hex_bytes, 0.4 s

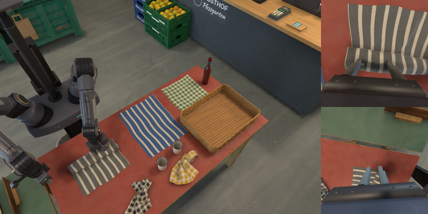R -565 1044 330, 0 100 0, -80 0 60, 22. L -362 1154 539, 0 100 0, -79 0 -62, 78. Base. Camera 1216, -1 80 59, 100 1 0

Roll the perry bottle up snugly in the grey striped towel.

800800800800800800CC57628037FC8008008004AB800800800
